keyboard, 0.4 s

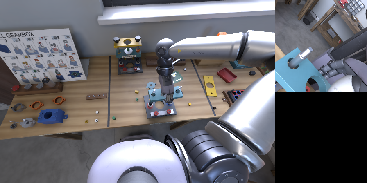R 129 449 219, 3 100 5, 14 4 -99, 50, tips 13 7 104, 20 70 105, 5 70 105, -8 36 47. Base. Head -6 63. Camera 615, 0 89 45, 100 0 0

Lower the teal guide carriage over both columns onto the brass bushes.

> f22 x15
